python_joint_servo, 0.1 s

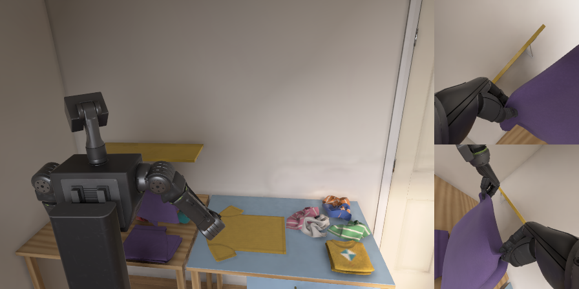R joints 11 34 -29 125 21 -54 9, 493 -107 1108, 40 10 -91, 74 55 39, 0, tips 8 36 104, 17 44 106, 4 50 105, -10 41 101, -23 40 92. L joints 7 4 -14 112 -5 -50 5, 570 116 1106, 53 -2 -85, -83 19 -52, 2, tips 17 -29 106, 16 -47 107, 2 -41 107, -10 -38 102, -24 -40 92. Torso joints 938. Base. Camera -921 -515 1906, 93 9 -36, 8 -100 -5
right.servo_j([0.186, 0.591, -0.504, 2.173, 0.362, -0.944, 0.154])
right.gripper.move(0.000)
right.move_thumb(0.008, 0.036, 0.104)
right.move_index(0.017, 0.044, 0.106)
right.move_middle(0.004, 0.050, 0.105)
right.move_ring(-0.010, 0.041, 0.101)
right.move_little(-0.023, 0.040, 0.092)
left.servo_j([0.120, 0.063, -0.245, 1.957, -0.080, -0.870, 0.082])
left.gripper.move(0.002)
left.move_thumb(0.017, -0.029, 0.106)
left.move_index(0.016, -0.047, 0.107)
left.move_middle(0.002, -0.041, 0.107)
left.move_ring(-0.010, -0.038, 0.102)
left.move_little(-0.024, -0.040, 0.092)
torso.move(0.938)
base.move(0.000, 0.000, 0.000)

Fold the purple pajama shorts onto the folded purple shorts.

right.servo_j([0.266, 0.646, -0.517, 2.077, 0.517, -0.848, 0.063])
right.move_thumb(0.014, 0.051, 0.098)
right.move_index(0.017, 0.031, 0.101)
right.move_middle(0.004, 0.044, 0.103)
left.servo_j([0.140, 0.013, -0.261, 1.923, -0.199, -0.868, 0.155])
left.gripper.move(0.000)
left.move_thumb(0.015, -0.050, 0.098)
left.move_index(0.016, -0.035, 0.102)
left.move_middle(0.004, -0.033, 0.103)
left.move_little(-0.023, -0.040, 0.092)
